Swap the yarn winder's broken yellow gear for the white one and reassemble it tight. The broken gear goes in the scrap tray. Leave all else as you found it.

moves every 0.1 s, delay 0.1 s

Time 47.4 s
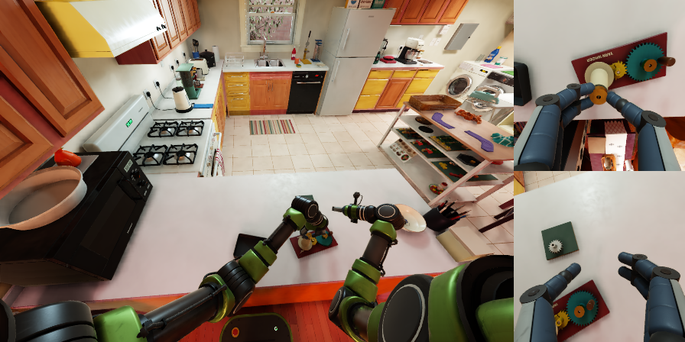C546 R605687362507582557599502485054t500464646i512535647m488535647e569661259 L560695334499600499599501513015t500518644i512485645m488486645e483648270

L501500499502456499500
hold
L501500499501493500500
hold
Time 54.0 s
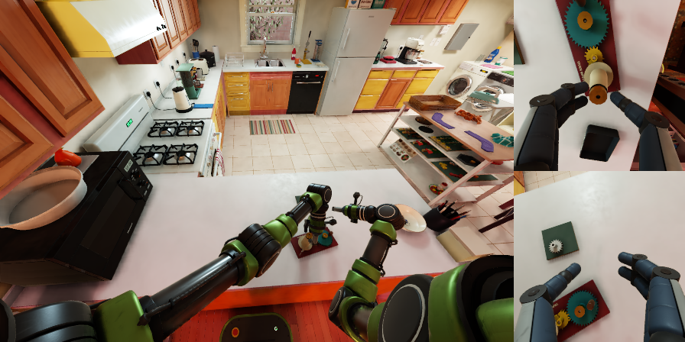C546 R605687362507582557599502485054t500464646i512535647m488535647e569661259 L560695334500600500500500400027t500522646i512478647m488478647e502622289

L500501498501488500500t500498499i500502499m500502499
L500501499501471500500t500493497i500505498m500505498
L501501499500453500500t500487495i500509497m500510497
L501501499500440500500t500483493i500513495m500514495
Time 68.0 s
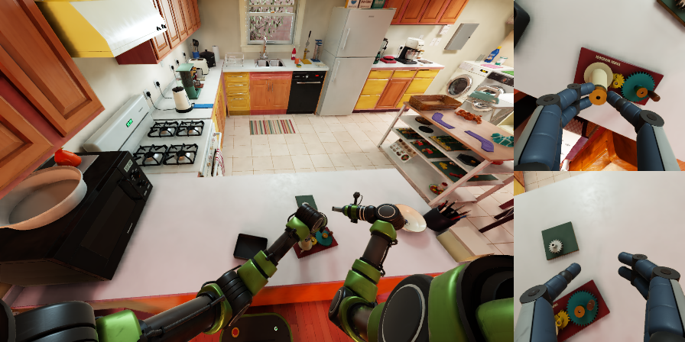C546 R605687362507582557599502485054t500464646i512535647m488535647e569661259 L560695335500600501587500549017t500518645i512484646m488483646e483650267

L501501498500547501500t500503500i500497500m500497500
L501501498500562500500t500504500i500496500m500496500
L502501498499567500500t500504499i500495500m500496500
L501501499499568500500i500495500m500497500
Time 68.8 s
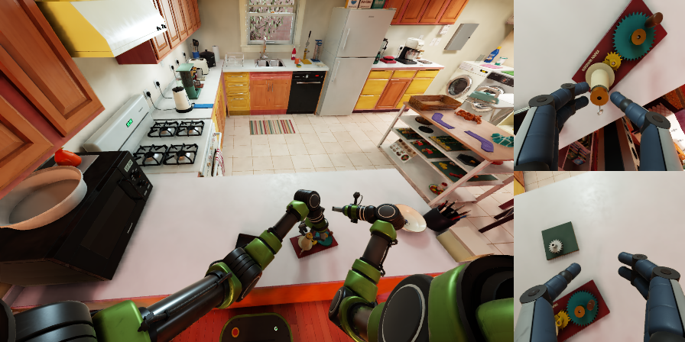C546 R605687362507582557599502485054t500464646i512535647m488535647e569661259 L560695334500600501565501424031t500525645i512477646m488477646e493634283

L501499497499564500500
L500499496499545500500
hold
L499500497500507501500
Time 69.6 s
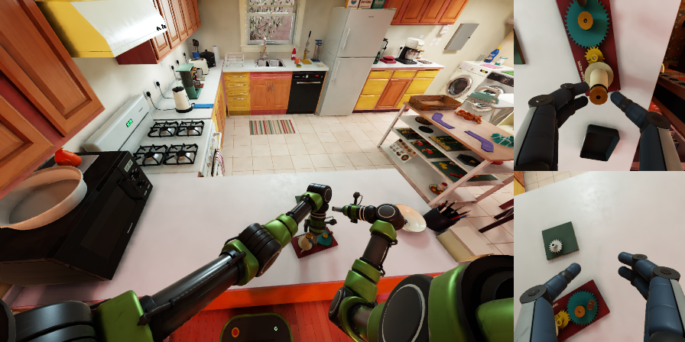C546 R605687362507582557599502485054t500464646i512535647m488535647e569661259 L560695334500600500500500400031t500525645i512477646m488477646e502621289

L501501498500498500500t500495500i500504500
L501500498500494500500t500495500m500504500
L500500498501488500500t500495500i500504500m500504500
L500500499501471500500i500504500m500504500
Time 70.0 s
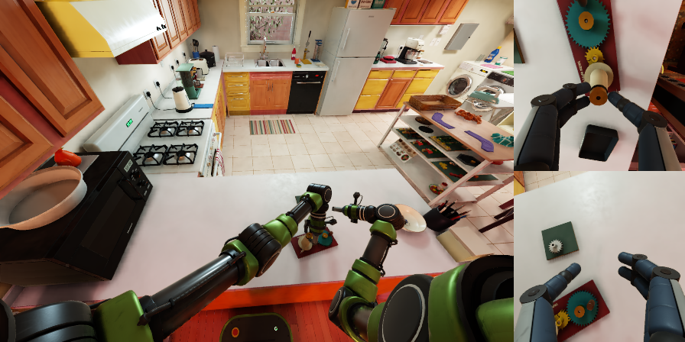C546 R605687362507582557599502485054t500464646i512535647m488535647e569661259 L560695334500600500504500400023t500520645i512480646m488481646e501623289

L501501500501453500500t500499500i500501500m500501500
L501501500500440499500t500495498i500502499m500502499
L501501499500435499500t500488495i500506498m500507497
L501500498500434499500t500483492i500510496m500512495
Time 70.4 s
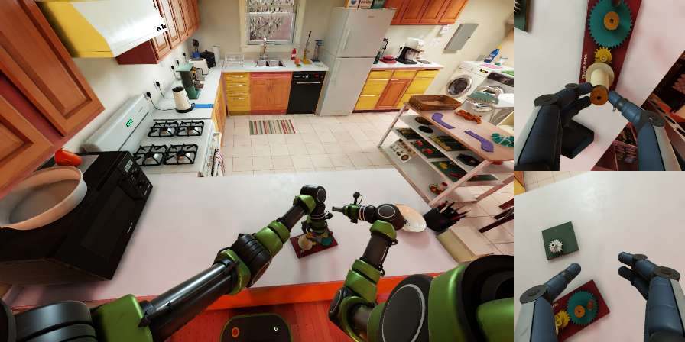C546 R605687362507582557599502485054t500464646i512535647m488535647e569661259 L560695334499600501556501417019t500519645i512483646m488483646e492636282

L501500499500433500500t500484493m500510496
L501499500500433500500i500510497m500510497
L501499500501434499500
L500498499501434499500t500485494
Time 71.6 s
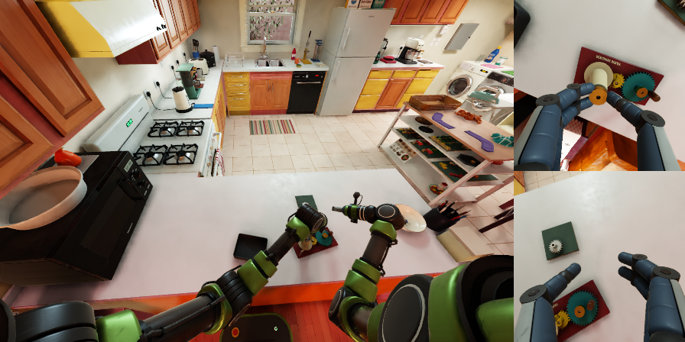C546 R605687362507582557599502485054t500464646i512535647m488535647e569661259 L560695334500600500587500550015t500517644i512485646m488485646e482650266

L501501498500527501500t500501500i500499500m500499500
L500501498500547501500t500502500i500498500m500498500
L501501498500561501500t500503500i500497500m500497500
L501501498500567500500t500503499i500496500m500495500
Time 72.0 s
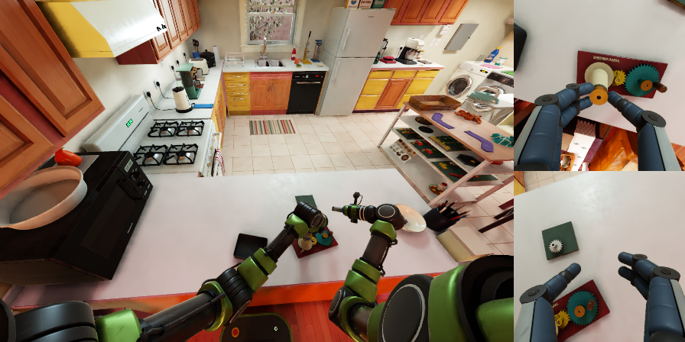C546 R605687362507582557599502485054t500464646i512535647m488535647e569661259 L560695334499600501599501516020t500520645i512483646m488483646e484647271

L502500499500568500500t500503499
L502500499499568499500
L502500499499568500500t500501500i500497500m500498500
L501500498499568500500t500501501i500497501m500498501
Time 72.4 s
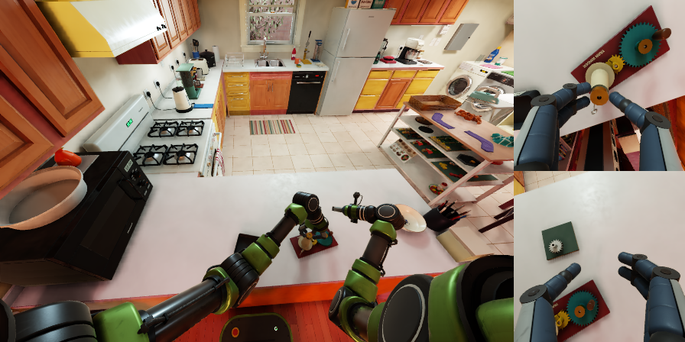C546 R605687362507582557599502485054t500464646i512535647m488535647e569661259 L560695334499600501579501439027t500523644i512480646m488479646e490638281

L501500498499568500500t500501501m500498501
L500499497499564500500
L500499496499545500500i500499500m500499500
L500499496499523500500
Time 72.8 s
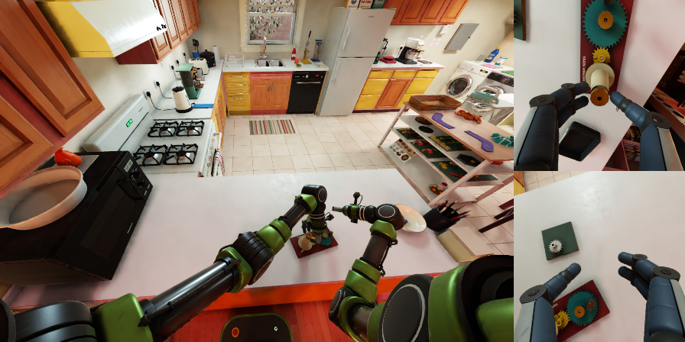C546 R605687362507582557599502485054t500464646i512535647m488535647e569661259 L560695334500600501512501401030t500524645i512477647m488477647e501623288

L500500497500507501500
hold
hold
L501500499500499500500t500497500i500504500m500504500
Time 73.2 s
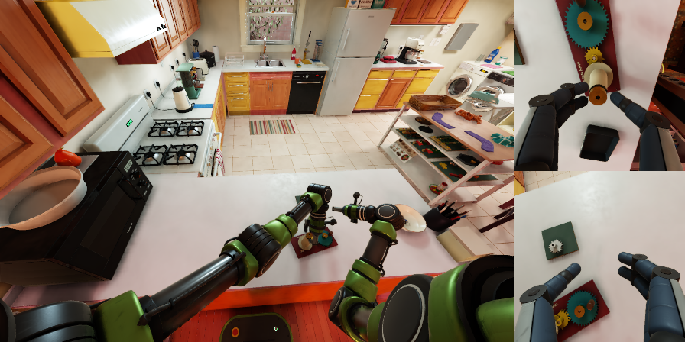C546 R605687362507582557599502485054t500464646i512535647m488535647e569661259 L560695334500600500500500400031t500524645i512476646m488477647e502621289

L501500499500498500500t500496500i500505500m500505500
L501500499500494500500t500496500
L500501498501488500500t500496500i500505500m500505500
L500501498501471500500t500496500i500504500
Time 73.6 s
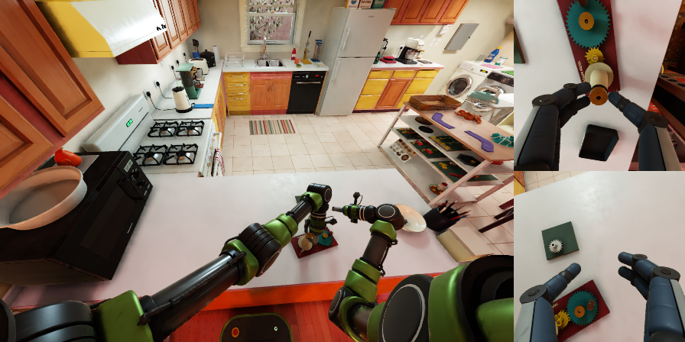C546 R605687362507582557599502485054t500464646i512535647m488535647e569661259 L560695334500600500504500400023t500521645i512481646m488481647e501622289

L500501499501453500500t500496499i500503499m500503499
L500501499500440500500t500491496i500506497m500508497
L501500499500435499500t500485493i500510495m500512495
L501500499500434499500i500510496
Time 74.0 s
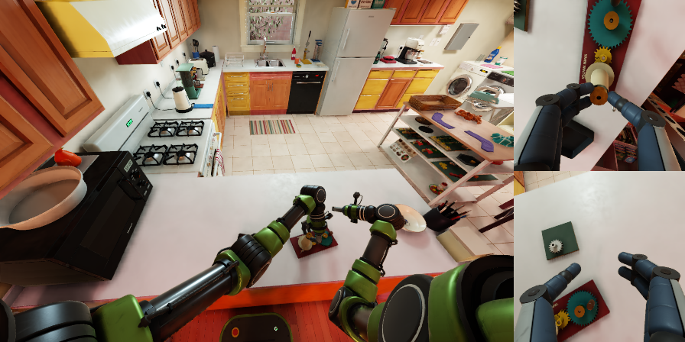C546 R605687362507582557599502485054t500464646i512535647m488535647e569661259 L560695334499600501556501417016t500518645i512485645m488484646e492636282

L501499499500433499500t500485494
L501499499501433499500i500510497m500510497
L501499499501433499500
L501498499501434500500
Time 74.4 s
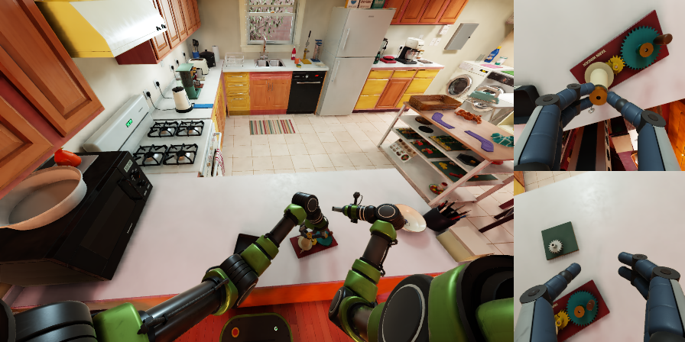C546 R605687362507582557599502485054t500464646i512535647m488535647e569661259 L560695334499600500599501483015t500517644i512485645m488485646e484646272

L501498499501437500500
L501498499501456499500
hold
L501498499501493500500
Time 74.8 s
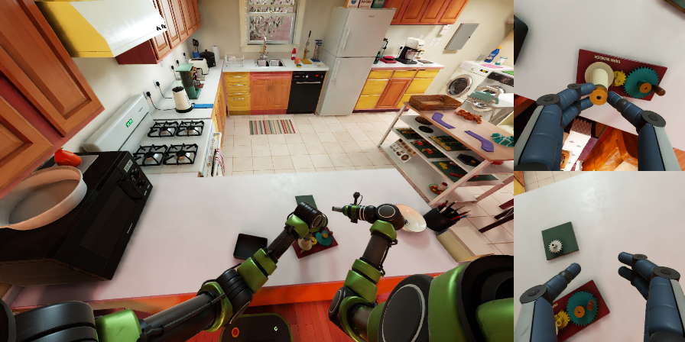C546 R605687362507582557599502485054t500464646i512535647m488535647e569661259 L560694334500600500588500547015t500517644i512485646m488485646e482650266

hold
hold
L501500499501502501500t500489496i500507497m500507497
L501500499501508500500t500496499i500503499m500503499
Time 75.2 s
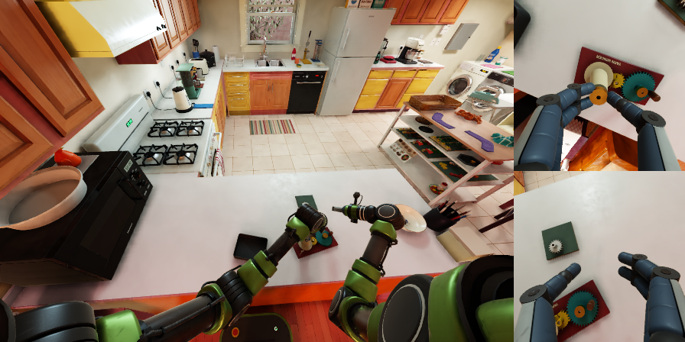C546 R605687362507582557599502485054t500464646i512535647m488535647e569661259 L560694334500600500587500550015t500517644i512485646m488485646e482650266

L501501498500526500500t500501500i500499500m500499500
L501501498500547501500t500502500i500498500m500498500
L501501498500561501500t500503500i500497500m500497500
L502500498500567500500t500503500i500496500m500495500
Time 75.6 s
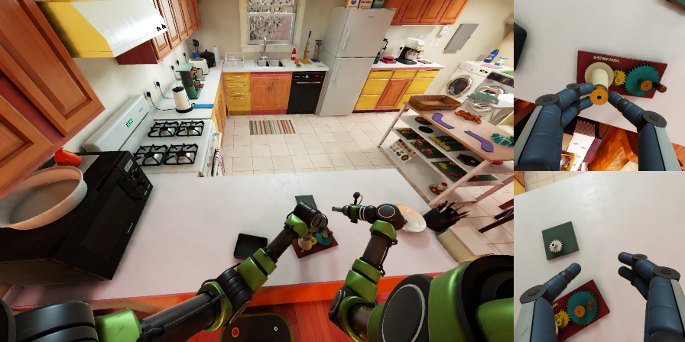C546 R605687362507582557599502485054t500464646i512535647m488535647e569661259 L560695334499600501599501516020t500520645i512483646m488484646e484648271

L501501499500568500500
L502500499499569500500i500497500m500497500
L501500499499568500500t500501500i500497500m500497500
L502499498499568500500t500501500i500497500m500497500
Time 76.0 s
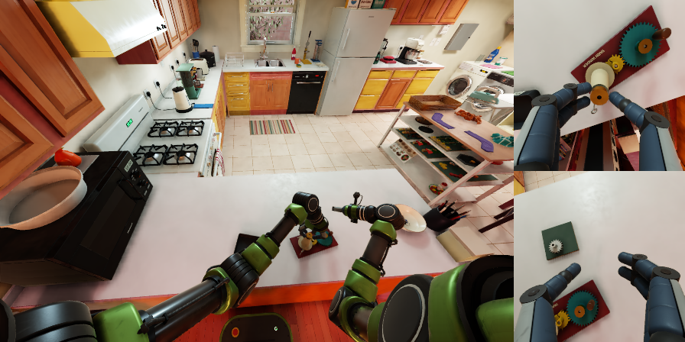C546 R605687362507582557599502485054t500464646i512535647m488535647e569661259 L560695334499600501579502439026t500523645i512480646m488479646e490638281

L501500498499568500500i500497501
L501500497499564500500t500501501
L500499496499545500500
L500499496499523500500
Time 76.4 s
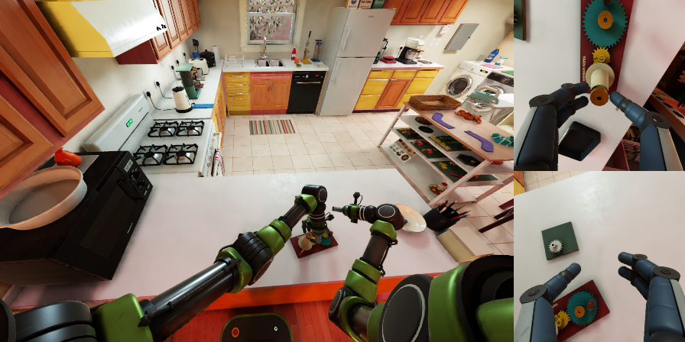C546 R605687362507582557599502485054t500464646i512535647m488535647e569661259 L560695334500600501512501401030t500524645i512477647m488477646e501623288

hold
hold
hold
Lt500495500i500505500m500503501
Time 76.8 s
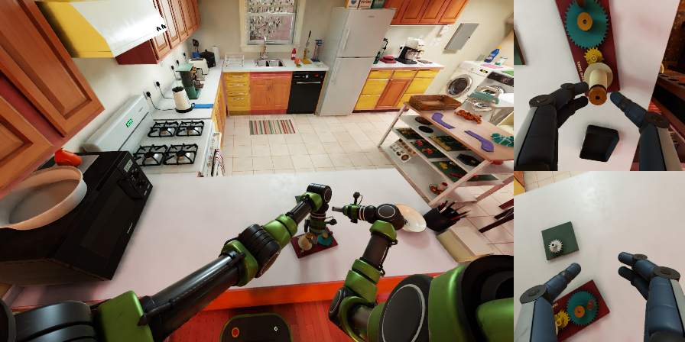C546 R605687362507582557599502485054t500464646i512535647m488535647e569661259 L560694334500600500500500400031t500524646i512476647m488477646e502622289

L501501499501498501500t500494500m500504501
L501500499501494501500t500494500i500506500
L501500498500488500500t500496500i500505500m500506500
L500501499500471500500t500497498i500502499m500502499
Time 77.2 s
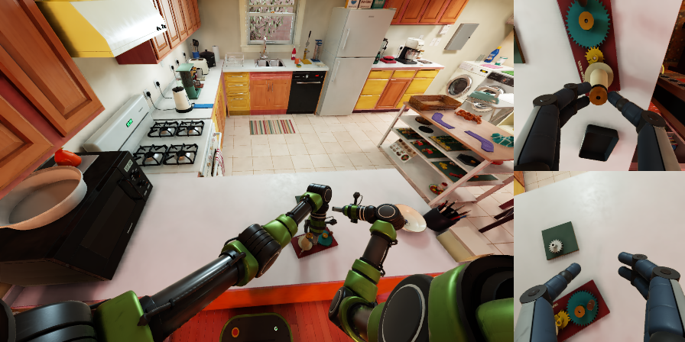C546 R605687362507582557599502485054t500464646i512535647m488535647e569661259 L560695334499600501504501400021t500519646i512482647m488480647e501623289

L500501499501453500500t500493497i500504498m500505498
L500501499501439500500t500491496i500505497m500506497
L501500499500435499500t500490496i500505498m500506498
L501500499500434499500t500487495i500508497m500507497
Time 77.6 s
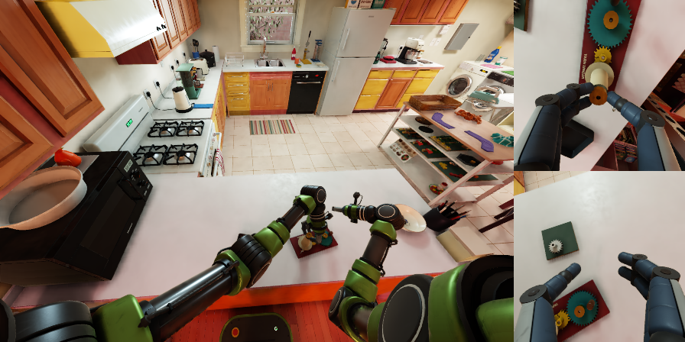C546 R605687362507582557599502485054t500464646i512535647m488535647e569661259 L560695334499600501556502417017t500518645i512484646m488483646e492636282

L501499499500434499500t500485494i500509497m500509497
L501499499501433499500i500510497
L500499499501433499500t500484494i500511496m500509497
L500498499501433499500
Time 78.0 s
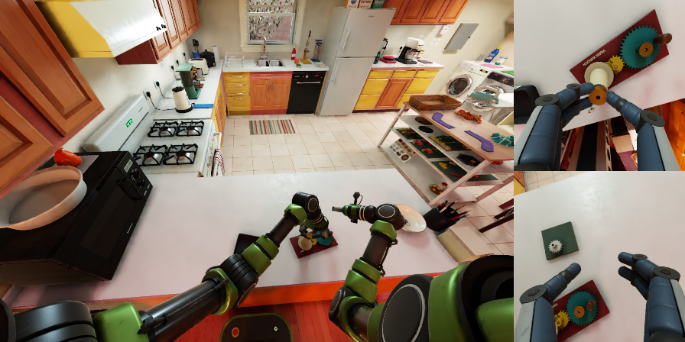C546 R605687362507582557599502485054t500464646i512535647m488535647e569661259 L560695334499600500598501483015t500517644i512485646m488484645e484646272

L500498499501437500500
L501498499501456500500
L501498499501477500500
hold
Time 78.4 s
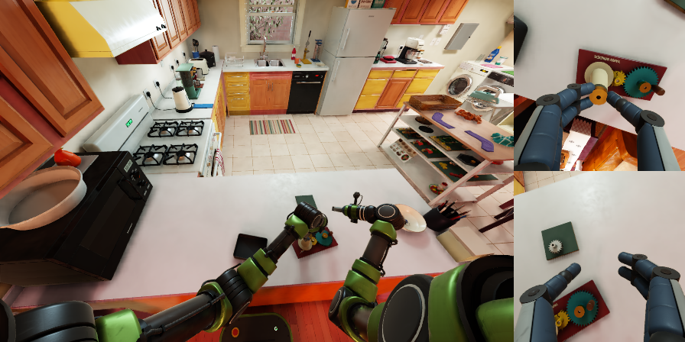C546 R605687362507582557599502485054t500464646i512535647m488535647e569661259 L560694334500600500588500547015t500517645i512485646m488485645e482650266

hold
hold
L501500498501503501500t500488495i500507497m500506498
L500500498501508501500t500496498i500503499m500502499
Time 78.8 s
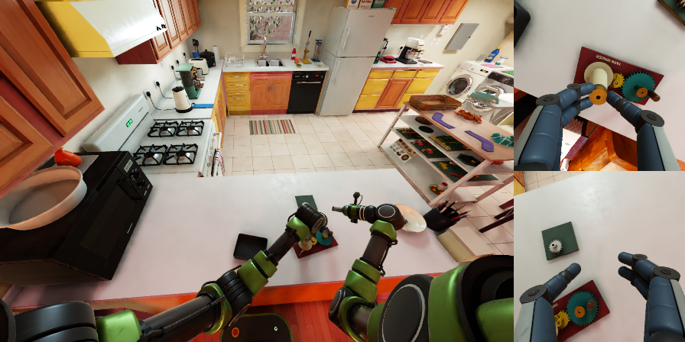C546 R605687362507582557599502485054t500464646i512535647m488535647e569661258 L560694334500600500587500550015t500517645i512485646m488485645e482650266

L500501498501527501500t500501500i500499500m500499500
L500501498500547501500t500502500i500498500m500498500
L501501498500562501500t500502500i500497500m500496500
L502500498500568500500t500503500i500496500m500495500
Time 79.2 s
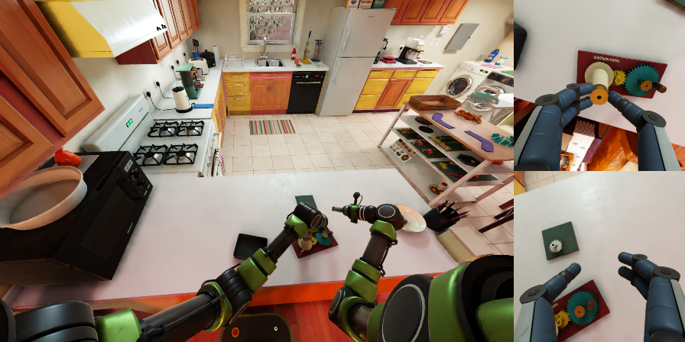C546 R605687362507582557599502485054t500464646i512535647m488535647e569661259 L560695334499600500599501517020t500521645i512483646m488483646e483648270

L502500499500569500500t500504500i500495501m500495501
L502500499499569500500i500495501m500496501
L501500499499568500500m500497501
L501500498499568500500
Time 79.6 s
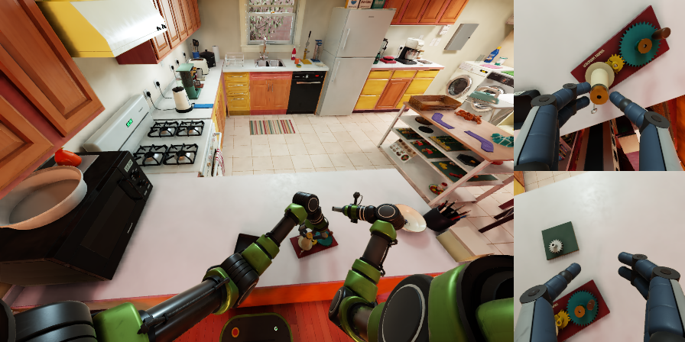C546 R605687362507582557599502485054t500464646i512535647m488535647e569661259 L560695334499600501579502439029t500524645i512478647m488478646e490638280

L501500498499568500500
L501499497499564500500i500499500m500499500
L500499497499545500500
L500499497499523500500
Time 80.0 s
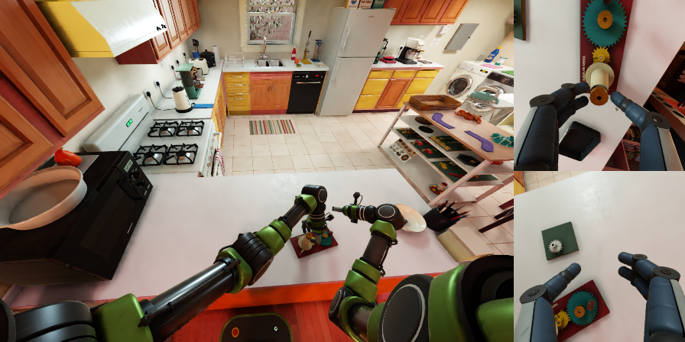C546 R605687362507582557599502485054t500464646i512535647m488535647e569661259 L560695334500600501512501401031t500525645i512477647m488477647e501623288

hold
hold
L500500498
Lt500496500i500504500m500504500
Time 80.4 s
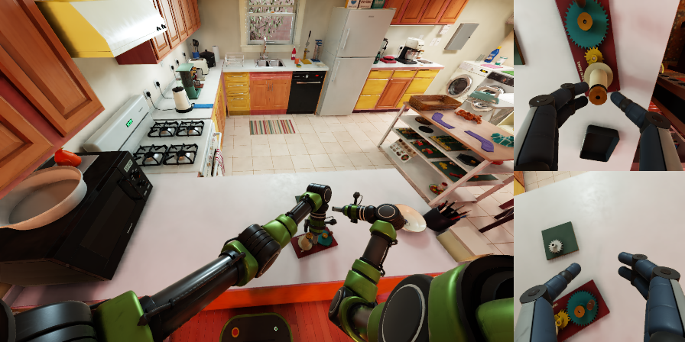C546 R605687362507582557599502485054t500464646i512535647m488535647e569661259 L560694334500600500499500400031t500525645i512476647m488476647e502622289

L501500498501499501500t500495500i500505500m500505500
L501501498501498501500t500495500i500505500m500505500
L501501498500494500500t500495500i500505500m500505500
L500501498500488500500t500498499i500502499m500502499
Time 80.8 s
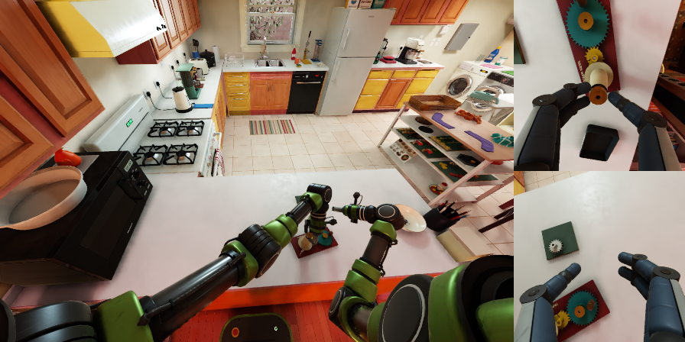C546 R605687362507582557599502485054t500464646i512535647m488535647e569661259 L560694334500600501501501400022t500520645i512481647m488481647e501622289

L500500499500471500500t500492497i500506498m500506498
L501501499501453500500t500489496i500508497m500510497
L501500499501440500500t500489496
L501500499500435499500t500489496i500507498m500509497
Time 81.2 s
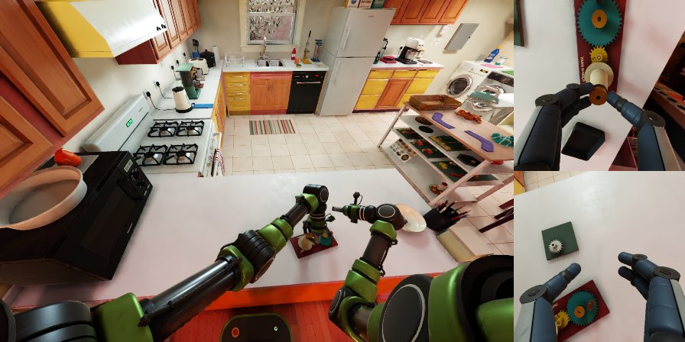C546 R605687362507582557599502485054t500464646i512535647m488535647e569661259 L560695334499600501539501408016t500517645i512485646m488484646e494633284

L501500499500433499500t500487495i500508497m500510497
L501500499500433499500t500485494i500510497m500511496
L501499499500433500500i500510496
L500499499501434499500t500484494m500511496
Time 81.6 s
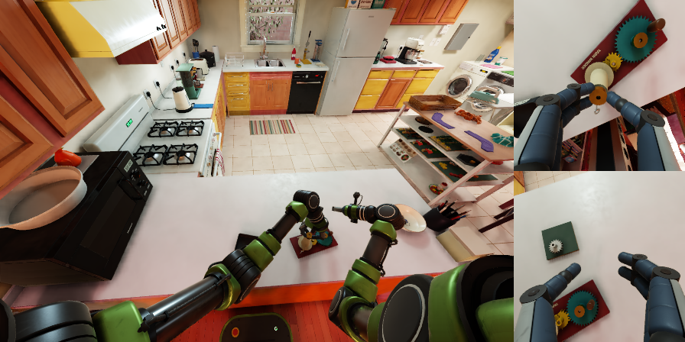C546 R605687362507582557599502485054t500464646i512535647m488535647e569661259 L560695334499600500593501464015t500517644i512485646m488484646e485644275

L500499498501434500500
L500499498501437499500
L501499498501456499500
L501499498501477500500
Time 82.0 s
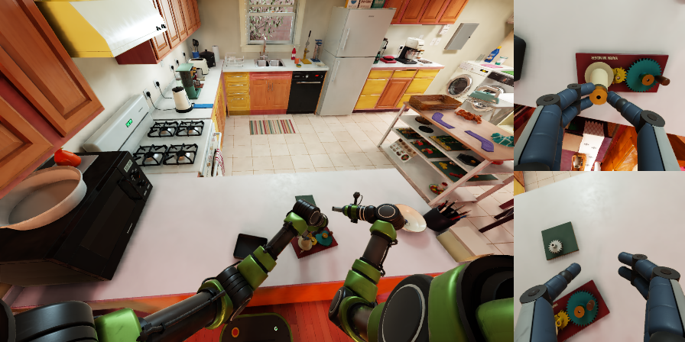C546 R605687362507582557599502485054t500464646i512535647m488535647e569661258 L560694334500600499592500539015t500517645i512485646m488485646e482650267

L501499498
hold
hold
L501500498501503501500t500489496i500507498m500507498
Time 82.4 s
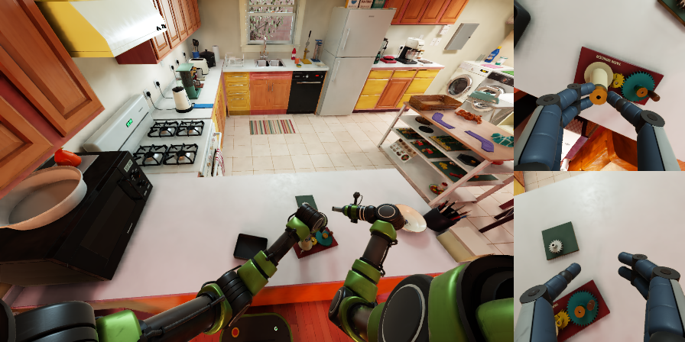C546 R605687362507582557599502485054t500464646i512535647m488535647e569661258 L560694334500600500586500550015t500517645i512485646m488485646e482650266

L501501498501508501500t500496498i500502499m500503499
L500501498500527501500t500501500i500499500m500499500
L500501498500547501500t500502500i500498500m500498500
L501501498500562501500t500503500i500497500m500496500
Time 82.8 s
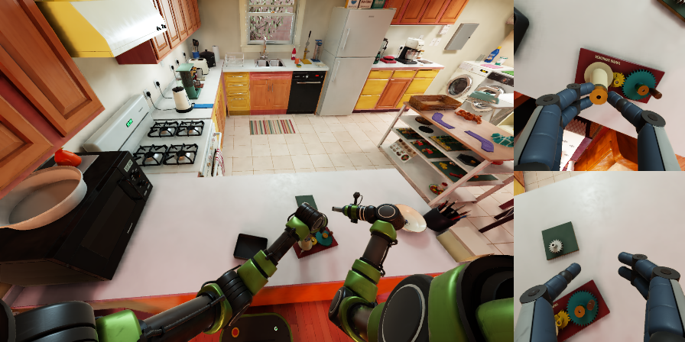C546 R605687362507582557599502485054t500464646i512535647m488535647e569661259 L560694334500600500594500534018t500520645i512484646m488484646e483649269

L502501498500567500500t500503500i500496500m500495500
L502501498500568500500t500504500i500495500m500494500
L501500499499568500500i500495500
L501500499499569500500
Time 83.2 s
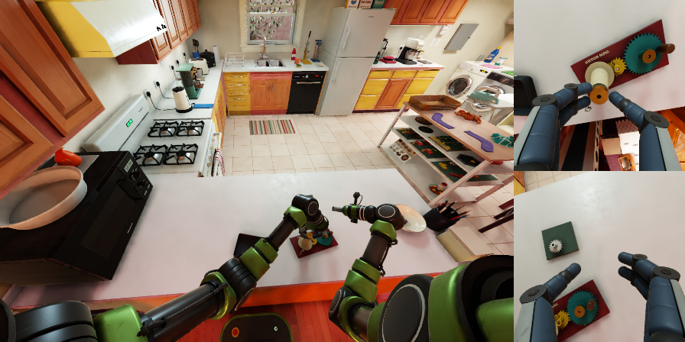C546 R605687362507582557599502485054t500464646i512535647m488535647e569661259 L560695334499600501590501457028t500524645i512480646m488479646e488642278

L501499499499569500500
L501499498499568500500
L501499497499564500500
L501499496499545500500
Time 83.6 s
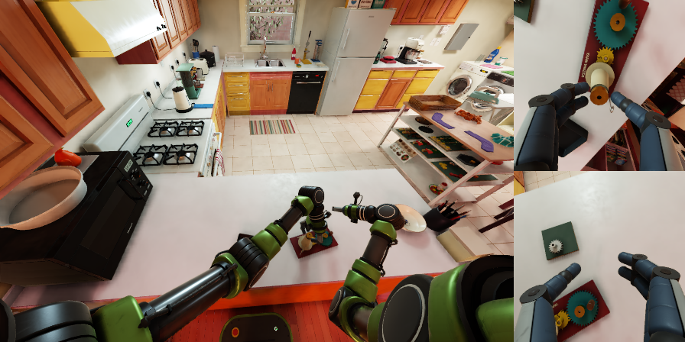C546 R605687362507582557599502485054t500464646i512535647m488535647e569661259 L560695334500600501529501404031t500525645i512477646m488477646e498627287

hold
L500500497500507501500
hold
hold
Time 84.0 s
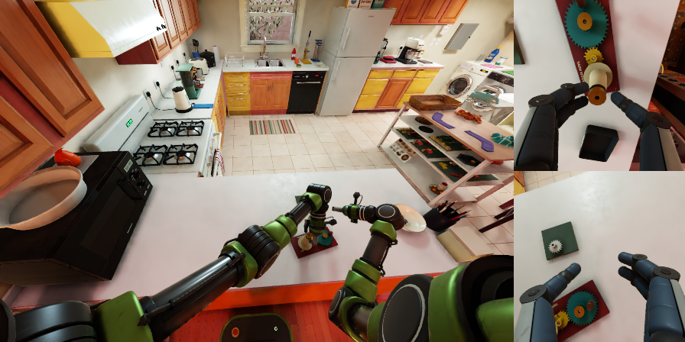C546 R605687362507582557599502485054t500464646i512535647m488535647e569661259 L560694333500600500500500400031t500525645i512477646m488477646e502622289

hold
L501501499500499500500t500496500i500503500m500503500
L501501499500497500500m500504500
L500500499500494500500t500496500i500504500m500504500
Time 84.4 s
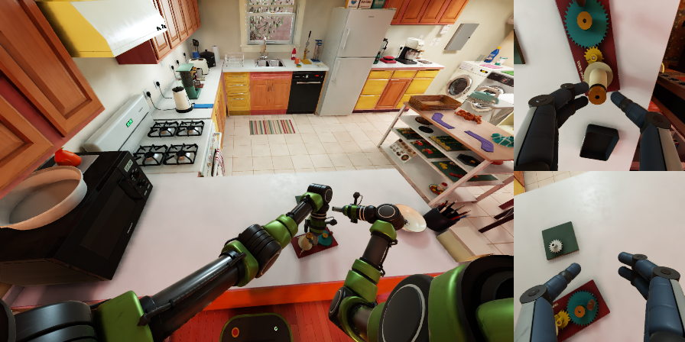C546 R605687362507582557599502485054t500464646i512535647m488535647e569661259 L560694334500600500500500400028t500523645i512478646m488478646e502621289

L500500498500488500500t500496500i500504500m500504500
L500501499501471500500t500496500m500504500
L501501499501453500500t500496500i500504500
L500501498501440500500t500497499i500501500
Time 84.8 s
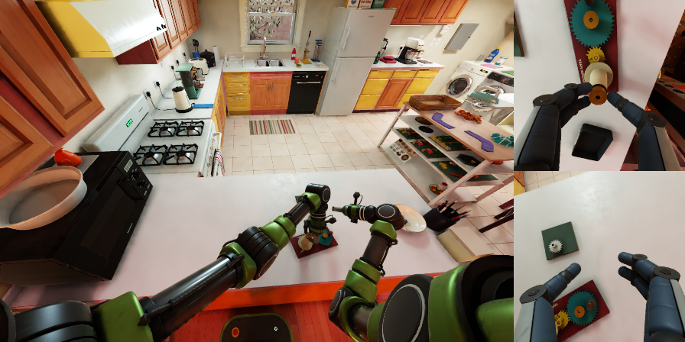C546 R605687362507582557599502485054t500464646i512535647m488535647e569661259 L560694334499600501522501402020t500519645i512482646m488482647e497629286

L501500498500435499500t500492496i500505498m500506497
L501500498500434499500t500486494i500509497m500510496
L501500499500433499500t500485494i500510496m500510496
L501499499500433499500t500485494i500511496m500510497
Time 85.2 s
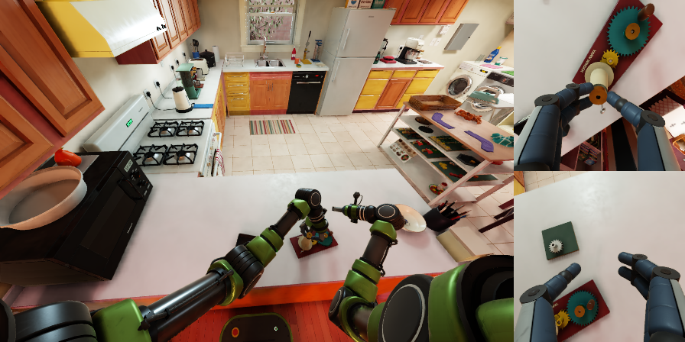C546 R605687362507582557599502485054t500464646i512535647m488535647e569661259 L560695334499600501584501446016t500517644i512484646m488485645e487642277

L501499499500433499500
L500499499501434500500
L500498499501438500500
L501498499501456500500
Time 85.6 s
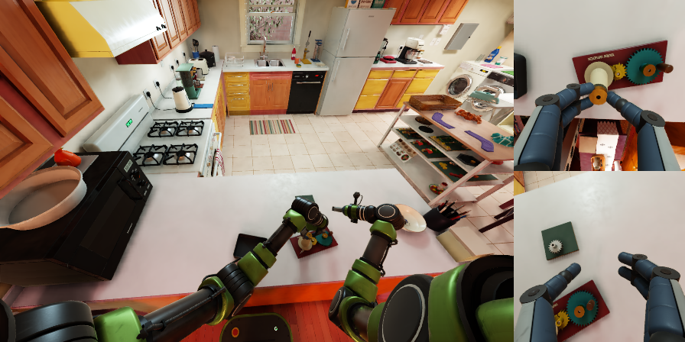C546 R605687362507582557599502485054t500464646i512535647m488535647e569661259 L560694334500600500597501523015t500517644i512485645m488486646e482649268

hold
L501499498501493500500
hold
hold
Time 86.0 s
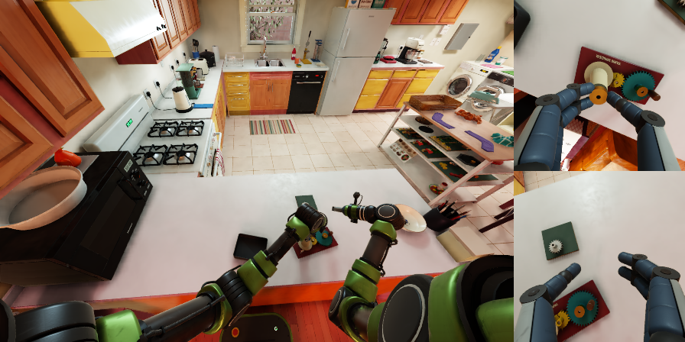C546 R605687362507582557599502485054t500464646i512535647m488535647e569661259 L560694334501600500587499550015t500517644i512485645m488486646e482650266

L501500498501502501500t500488495i500508497m500507497
L500500498501508501500t500496499i500503499m500502499
L500501498500527501500t500501500i500499500m500499500
L500501498500547501500t500502500i500498500m500498500
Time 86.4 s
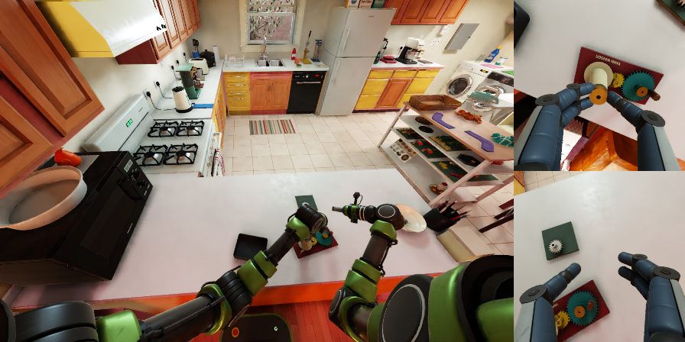C546 R605687362507582557599502485054t500464646i512535647m488535647e569661259 L560694334500600501589499545017t500518645i512484646m488485646e482650267

L501501498500562501500t500502499i500497500m500496500
L502500498500567501500t500503499i500495500m500495500
L502500499500568500500i500496500
L502500499499568500500m500497500
